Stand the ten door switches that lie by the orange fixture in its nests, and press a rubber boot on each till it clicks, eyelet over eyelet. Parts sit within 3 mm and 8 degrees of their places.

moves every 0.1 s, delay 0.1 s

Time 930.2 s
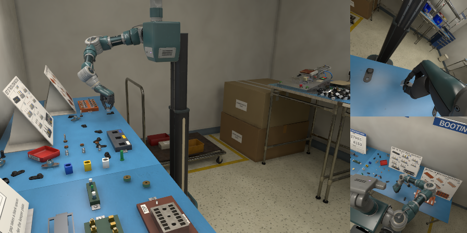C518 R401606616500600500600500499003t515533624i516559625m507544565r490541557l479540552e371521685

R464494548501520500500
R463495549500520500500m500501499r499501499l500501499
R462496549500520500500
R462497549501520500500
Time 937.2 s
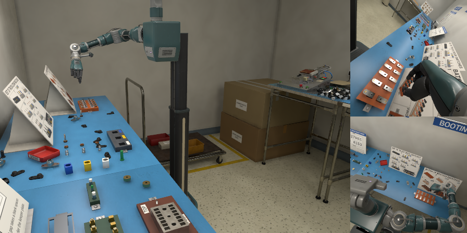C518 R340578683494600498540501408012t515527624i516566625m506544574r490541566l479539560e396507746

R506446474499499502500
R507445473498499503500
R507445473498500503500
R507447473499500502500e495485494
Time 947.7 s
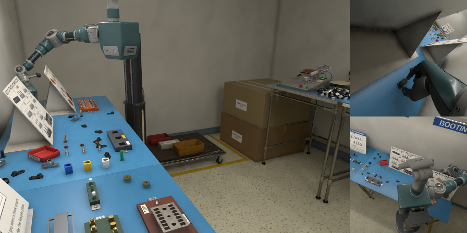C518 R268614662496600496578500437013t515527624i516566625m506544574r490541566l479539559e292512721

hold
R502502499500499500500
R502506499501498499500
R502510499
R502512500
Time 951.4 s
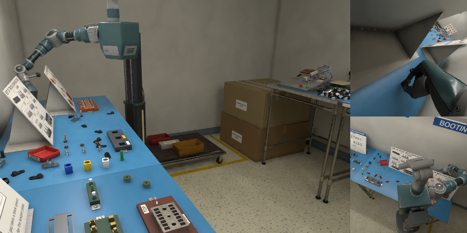C518 R269612660494600498580504440000t515535624i517556625m507544566r490541558l479540553e292512721

R514481477507495506500
R512480477506496506500
R512478479505497505500t502511497m500501499r500501499l500501499
R511476481504497503500
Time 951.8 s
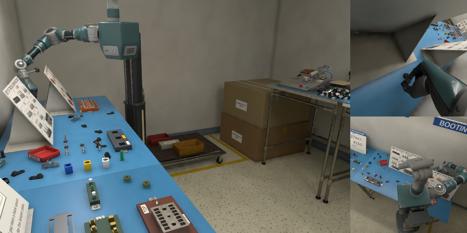C518 R274605651485599506583516446000t515535624i516555625m507544563r490542556l478540551e291508718

R510475482502497502500
R509474483501498501500
R509473486501498501500
R508471487
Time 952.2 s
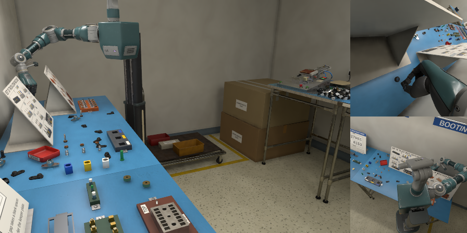C518 R277595643481598510584521450000t515536624i516555625m507545562r490543556l478541551e290505715

R508471488499499500500
R508471489498500499500
R507470490498500499500
R506470490498500498500
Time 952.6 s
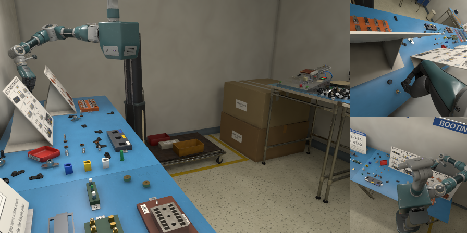C518 R280583638481598508585521451000t515536624i516555625m507545562r490543556l478541551e290502715

R507470491498500498500
R507469492498500498500
R507469493497500498500
R507469494497501497500e501491501
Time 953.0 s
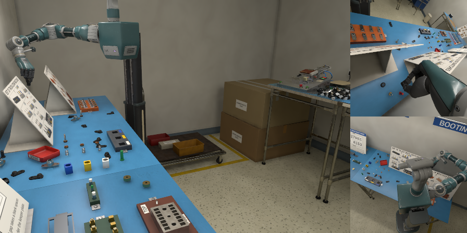C518 R282571634483598505585517451000t515536624i516555625m507545562r490543556l478541551e290500716

R506470495497501497500e501491501
R506469494497501497500e501494502
R507470495497501497500
R507469495497501497500
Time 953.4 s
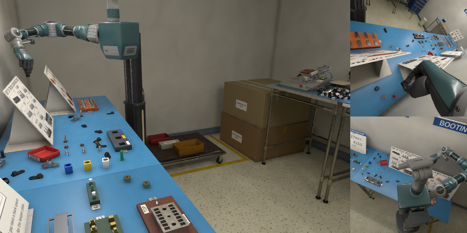C518 R284558631487599501585512449000t515536624i516555625m507545562r490543556l478541551e291497717

R506469496497501497500
R506469496497501497500
R506469497496501497500
R505470497496501497500
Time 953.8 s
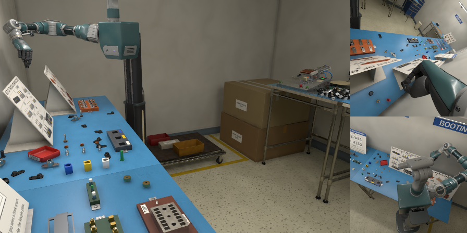C518 R286545629492600497585505447000t515536624i516555625m507545562r490543556l478541551e291495718

R504478498498500497500
R503489499499500498500
hold
hold
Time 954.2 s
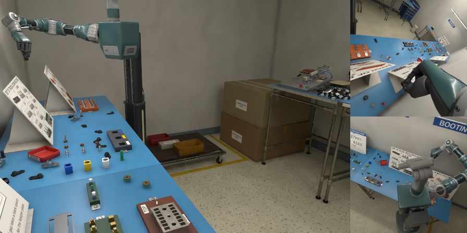C518 R288536628496600493585500447000t515536624i516555625m507545562r490543556l478541551e291494718

hold
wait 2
R503500500
hold
hold
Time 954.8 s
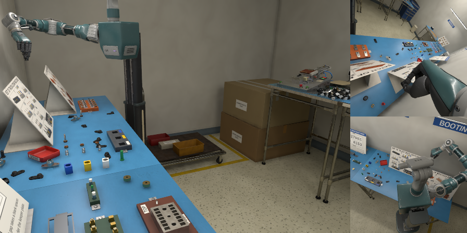C518 R288536628496600493585500447000t515536624i516555625m507545562r490543556l478541551e291494718

hold
B499503500
B498510498
B496521497
R504498499500500501500 B495533495
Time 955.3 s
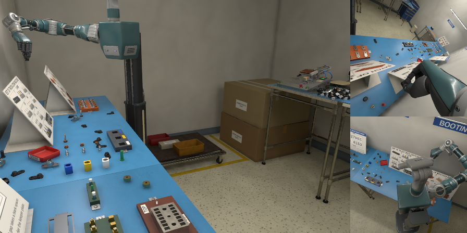C518 R289537627496600493584499446000t515536624i516555625m507545562r490543556l478541551e293494718

B493543494
B491552492
B490558491
B489563491
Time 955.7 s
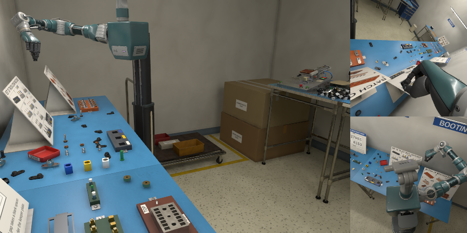C518 R306536621495600493583500445000t515536624i516555625m507545562r490543556l478541551e308494712

B489566490
B489568490
R502500500 B489568490
B489565490
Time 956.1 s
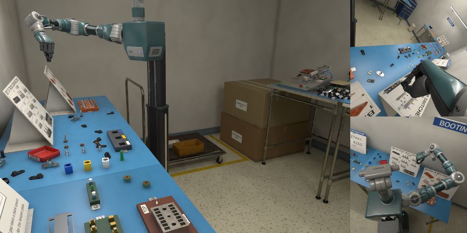C518 R330536611495600493582500442000t515536624i516555625m507545562r490543556l478541551e334494703

B490560491
B491554492
B492546493
B494537494
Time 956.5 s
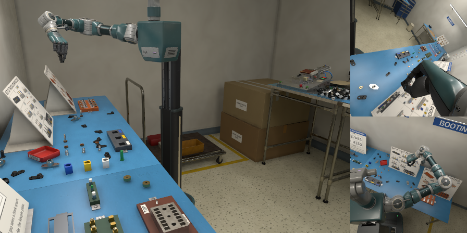C518 R351536602495600493580500440000t515536624i516555625m507545562r490543556l478541551e359494693

B496527496
B497517498
hold
hold
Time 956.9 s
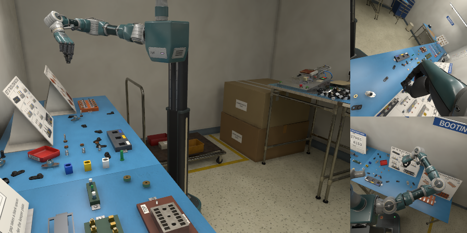C518 R359536598495600493579500439000t515536624i516555625m507545562r490543556l478541551e370494689

hold
hold
hold
R509517500500492500500
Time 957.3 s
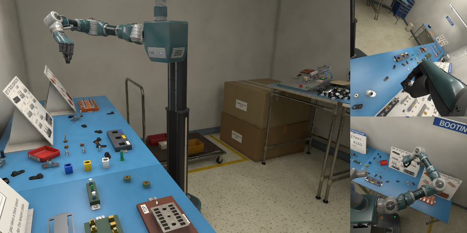C518 R358537599495600493579500439000t515536624i516555625m507545562r490543556l478541551e370494689

R512537502501484500500
R514554503501478500500
R515560503501476500500
R516564503501475500500
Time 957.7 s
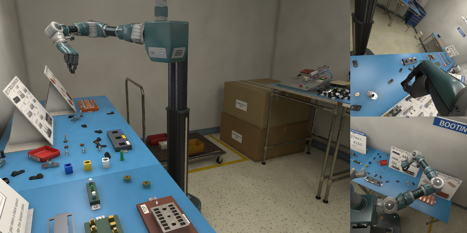C518 R363553599497600493592500460000t515536624i516555625m507545562r490543556l478541551e369497686

R517564503501474500500e492512475
R517563503500474500500e492513472
R516563503500475500500
R516564503501475501500
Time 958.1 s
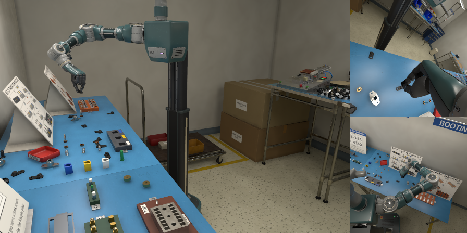C518 R369580601500600493600500496000t515536624i516555625m507545562r490543556l478541551e366502675

R515563503501476501500t502511496i502491497
R513557502501478501500
R512548502500482500500
R510536502500486500500
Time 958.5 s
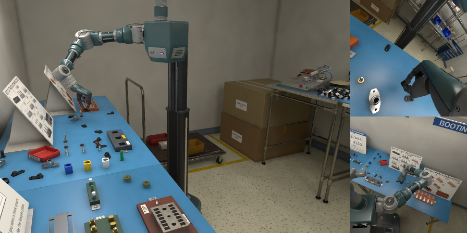C518 R375606602501600495596500530000t516536624i517556625m507545562r490543556l478541551e364512661

R507527502500490501500e501511481
R504520500500495501500e502508488
R502514499e502509493
R501508500e501505496
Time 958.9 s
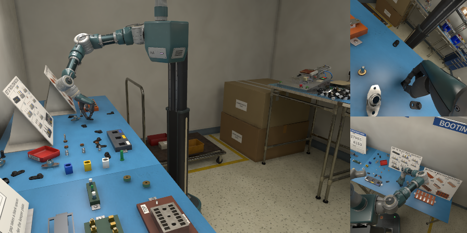C518 R377617602502600495591500541000t516536624i517556625m507545562r490543556l478541551e365518654

R501503501
hold
hold
hold
hold
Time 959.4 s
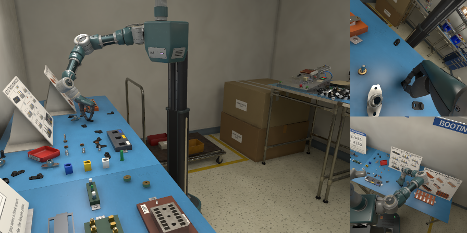C518 R377619602502600495591500541000t516536624i517556625m507545562r490543556l478541551e365519653

R500499500
hold
hold
R501499500
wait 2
R501500500500500499500
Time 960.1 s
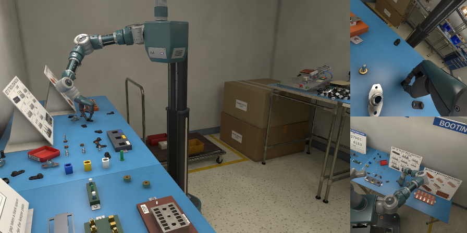C518 R377618602502600495591500541000t516536624i517556625m507545562r490543556l478541551e365519653

R500502500499500496500
R500504500499500495500
R501504501
R501503501
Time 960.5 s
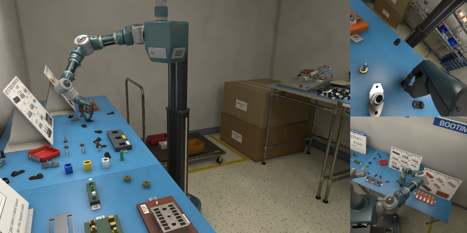C518 R376619602506600495591496541000t516536624i517556625m507545562r490543556l478541551e365521652

R502501500
R502499500
R501499501
hold
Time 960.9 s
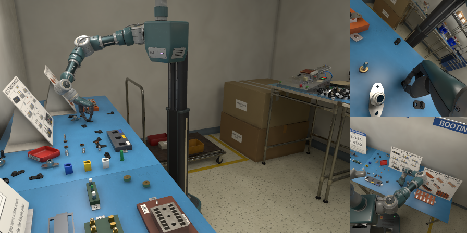C518 R376620602507600494591496541000t516536624i517556625m507545562r490543556l478541551e365521652

hold
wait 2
Rt502508497i501492497
Rt501503499i500497499
Rt500499500i500501500
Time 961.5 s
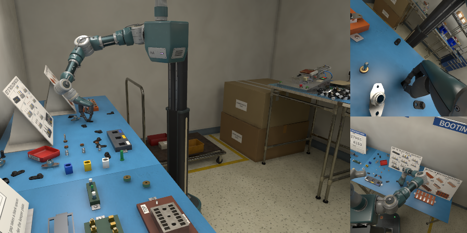C518 R376620602507600494591496541000t516536624i517556625m507545562r490543556l478541551e365521652

Rt500499500i500501500
Rt500499500i500502500
Rt500498500i500502500
Rt500495500i499506500m500500501r500500501l500500501
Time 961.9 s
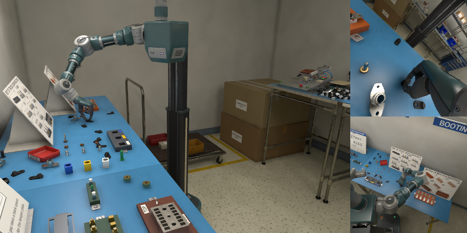C518 R376620602507600494591496540002t516534624i517558626m507545562r490543556l478541551e365521652

Rt500488500i499512500m500499505r500500503
Rt500490501m500499504r500497505l500499504
Ri499507500m500499507r500498506l501497505
Rm500500506r500499503l501498506
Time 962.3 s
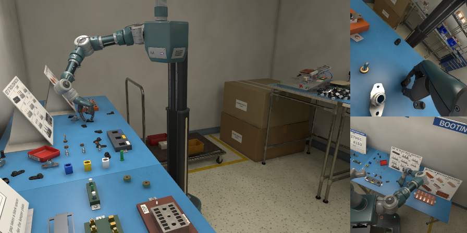C518 R376620602507600494591496540017t516524624i516569626m507544566r490542559l478541552e365521652

Rm500500506r500500502l501500503
R502498500m500499503r500500502l500501503
R502489500499500502500m500500502l500500502
R502479501499499504500r500500502
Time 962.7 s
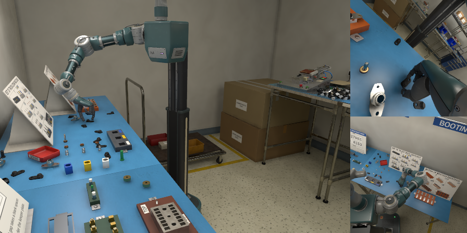C518 R376620602507600495591496541020t515522625i515571626m507543573r490540563l479539558e365521652

R502481501499492504500r500500502
R502491500501483502500r500500502
R501497499502474501500
R500498498502470501500
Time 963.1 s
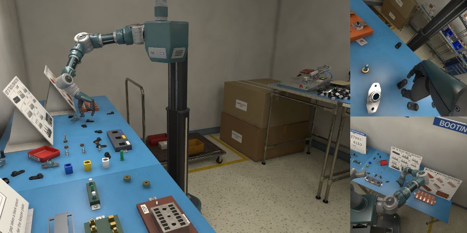C518 R376614603503600494586500551020t515522625i515571626m507544574r490540565l478539559e364517653

R501497499502468502500
R502497500502468502500
R502497501502468502500e502492481
R502498500501468502500
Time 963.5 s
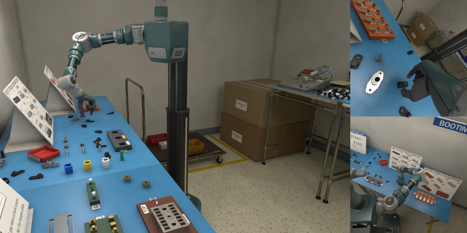C518 R376613602503600498555500584020t515522625i515571626m507544574r490540566l478539559e365516644

R502498499501470503500
R502498499501475502500
R501498500500481502500
R502499501500486501500
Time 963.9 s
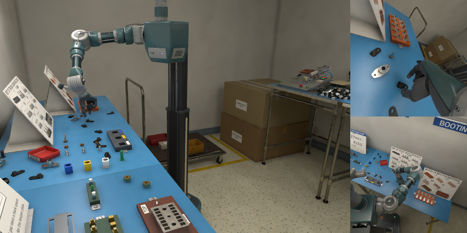C518 R376612602501600500515500599020t515522625i515571626m507544574r490540566l478539559e366513638

R502502500500492501500
R501505500
R501506500
hold
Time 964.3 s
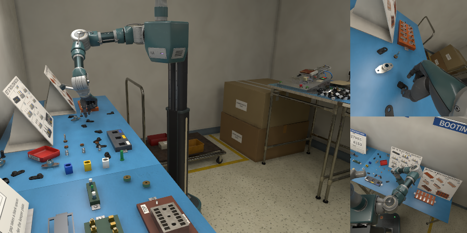C518 R376613602500600500502500600020t515522625i515571626m507544574r490540566l478539559e366513637

Re500505503
hold
hold
hold
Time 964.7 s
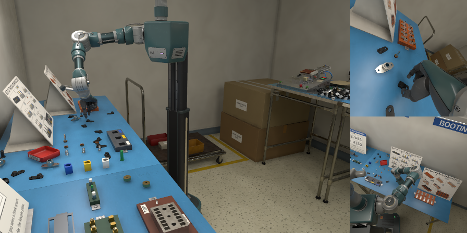C518 R376614602500600500502500600020t515522625i515571626m507544574r490540566l478539559e366515637

hold
hold
hold
R502500500
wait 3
R501508501500502500500t500505500i500495500
R501516501500504500500t500506499i500495499
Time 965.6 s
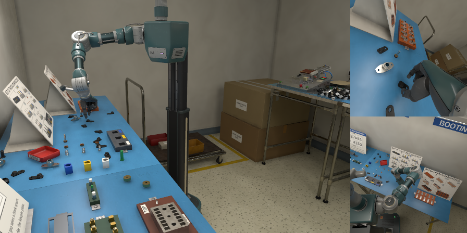C518 R376614602500600500502500600020t515522625i515571626m507544574r490540566l478539559e366515637

R501516501t500503500i500498500
R501510500t500503499i500497499
R502505500t500506499i501494499m500500499r500500499l501500499
Rt500501500i500499500m499500500r500500501l501500500
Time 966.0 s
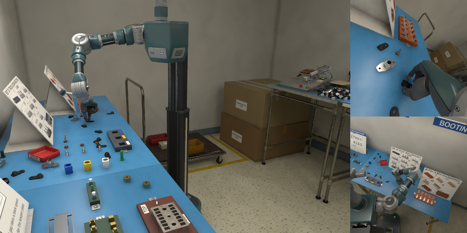C518 R376620602500600500506500600012t516528624i515566625m507544574r490540566l478539559e367518636

Rt500504499i500497499m500500499r500500499l500500499
Rt499497501i499503501m500500501r500500501l500500501
Rt499500501i499500501m500500501
Rt500502501i500498501
Rt500505500i500495500
Rt500506500i501494500
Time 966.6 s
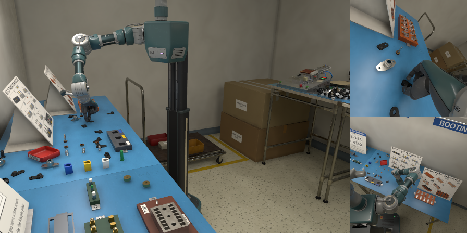C518 R376621602500600500506500600009t515530625i515564626m506543574r490540566l479539560e367519636

Rt500505500i501494500
Rt500501500i500499500
Rt500505498i500495498m500500499r500500499l500500499
Rt501509497i501491497m500500497r500500497l500500497
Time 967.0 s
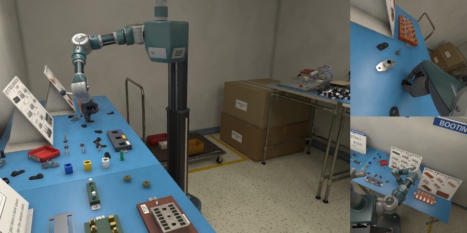C518 R376620602500600500506500600003t515534625i516560626m506544574r490540567l479539560e367519636

R501498500t501512496i502488496l501500497
R501487500i502489496m500500497r500500497
R500477503t501512496i502489496m500500497r500500497l501501497
R497476518499500499500m500500497r500500497
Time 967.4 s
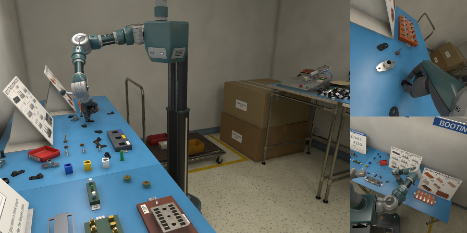C518 R376619602500600500505500600000t515535624i516558625m506544571r490540563l479539557e367518636

R492481535500499499500m500500497r500500497l500500498
R487485551500498500500m500500497r500500497l500500498e494493554
R485486559500498500500
R485486563500498500500m500500497r500501497l500501498
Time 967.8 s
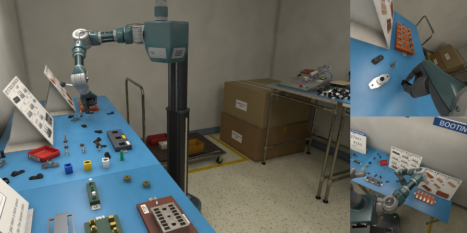C518 R372610615501600500504500600000t515536624i516558625m506544567r490540560l479540554e364512652

R485487563500497500500e509494568
R485488562501496501500m500500497e515496569
R484489563501496501500m500501498r500501499l500501499e522498569
R484489563500494501500e528498565
